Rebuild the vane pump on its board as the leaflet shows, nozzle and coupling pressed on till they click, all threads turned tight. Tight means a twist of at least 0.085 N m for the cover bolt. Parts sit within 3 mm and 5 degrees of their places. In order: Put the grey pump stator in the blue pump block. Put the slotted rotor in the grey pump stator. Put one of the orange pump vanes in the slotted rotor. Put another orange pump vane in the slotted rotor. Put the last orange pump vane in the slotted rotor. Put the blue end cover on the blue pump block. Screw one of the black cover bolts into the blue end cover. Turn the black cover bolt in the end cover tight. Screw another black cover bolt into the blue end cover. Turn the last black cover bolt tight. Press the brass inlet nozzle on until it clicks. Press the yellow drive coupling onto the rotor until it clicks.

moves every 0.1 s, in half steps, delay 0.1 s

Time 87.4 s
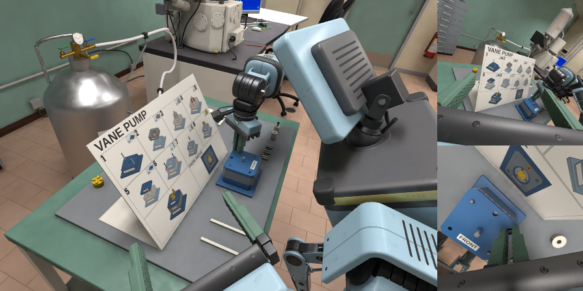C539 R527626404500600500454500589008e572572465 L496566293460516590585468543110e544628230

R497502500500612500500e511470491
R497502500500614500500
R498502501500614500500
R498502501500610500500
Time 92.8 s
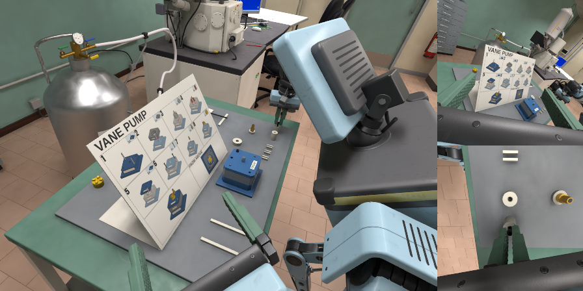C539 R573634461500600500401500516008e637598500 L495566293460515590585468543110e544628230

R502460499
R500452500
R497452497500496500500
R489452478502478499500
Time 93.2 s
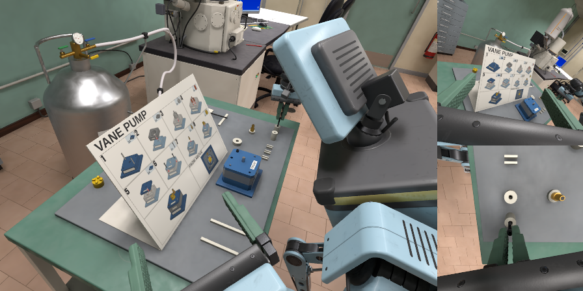C539 R573627461500600500401500516008e635596500 L495566293460515590585468543110e544628230

R478452453502458499500
R465458430500442500500e417460488
R457464415500434500500e405456480
R454470408500432500500e396462472
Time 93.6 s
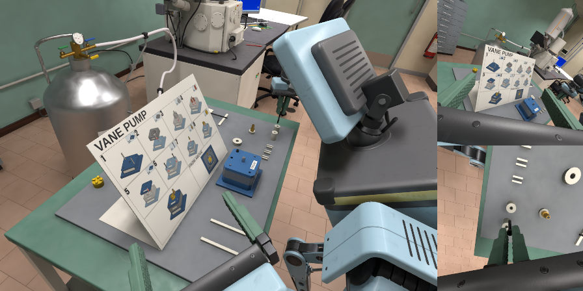C539 R569616451500600500401500488008e623589498 L495566293460516590585468543110e544628230

R454478405499430498500e395464462
R454484405499430498500
R452486403498432501500
R452492403498432501500e409476442
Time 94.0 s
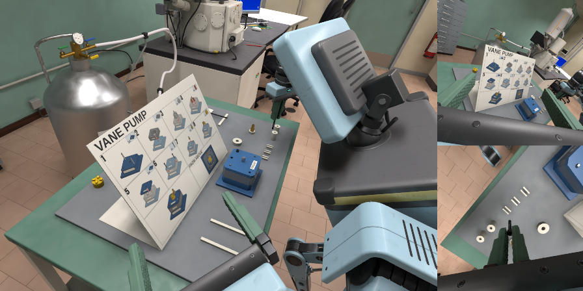C539 R558611431501600501421501439008e599581490 L495566293460516590585468543110e544628230

R452496403498432501500e421466434
R452498403500432500500e421474428
R452502403500430500500e417494424
R452508403498430501500e422504420
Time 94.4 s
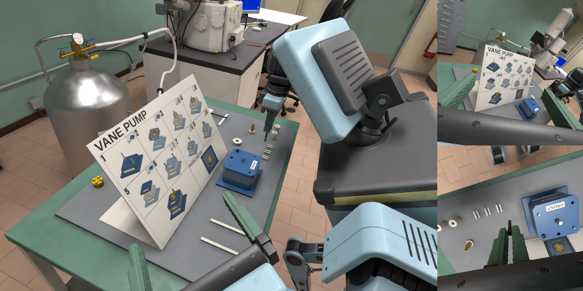C539 R548610409500600500462501408008e580575475 L496566293460516590585468543110e544628230

R452510406498432501500e441488421
R456512414498438501500e452488425
R462512424498444501500e458502433
R471512443498458501500
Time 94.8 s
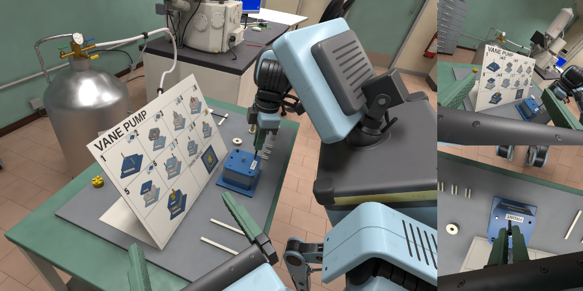C539 R537612389500600500512500401008e565574458 L495566293460516590585468543110e544628230

R481510463500472500500
R493504483500486500500
hold
hold
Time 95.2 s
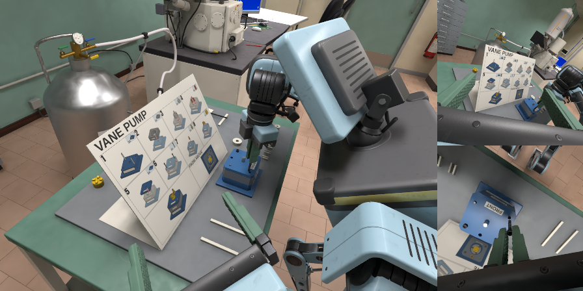C539 R533614379500600500535500406008e560576449 L495566293460516590585468543110e544628230

hold
hold
R501502502
R505504503498500501500
R507504505
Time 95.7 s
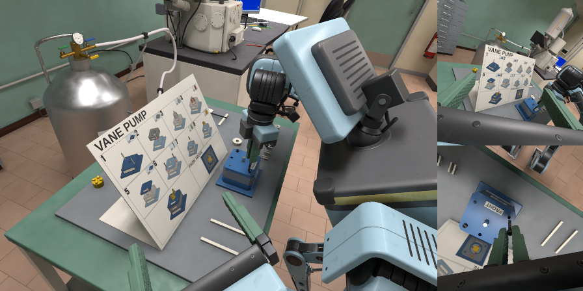C539 R533614380500600500535500406008e560576449 L495566293460515590585468543110e544628230

R505504503499500498500
R504506502499500498500
R503508500
R500510500
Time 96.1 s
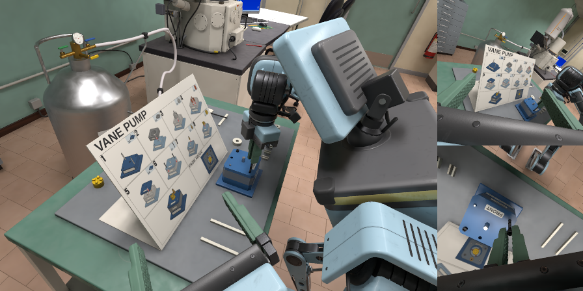C539 R534615380500600499535499406008e560577451 L495566293460515590585468543110e544628230

R499510498
R500510500
R500510500
R500512500
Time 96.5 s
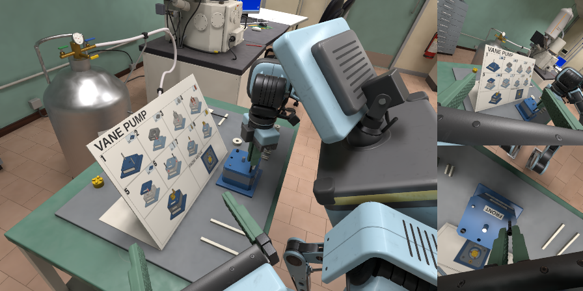C539 R534617380500600499535499406008e560578451 L495566293460515590585468543110e544628230

R500512500
R500510500
R500510500
R500510500
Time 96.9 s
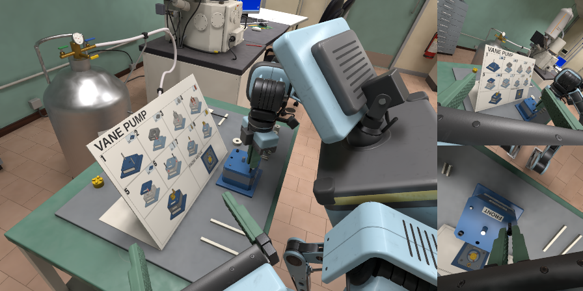C539 R534619380500600499535499406008e560579452 L495566293460515590585468543110e544628230

R500510500
R500510500
R500510500
R500510500
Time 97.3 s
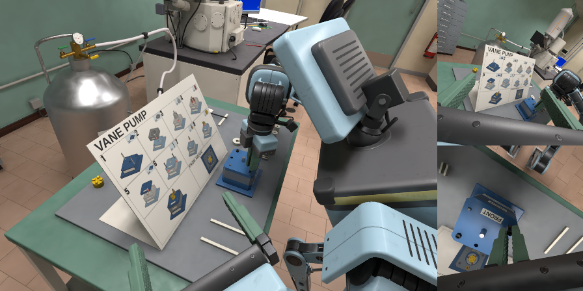C539 R534622380500600499535499406008e559581452 L495566293460516590585468543110e544628230

R500510500
R500510500
R500510500
R500512500
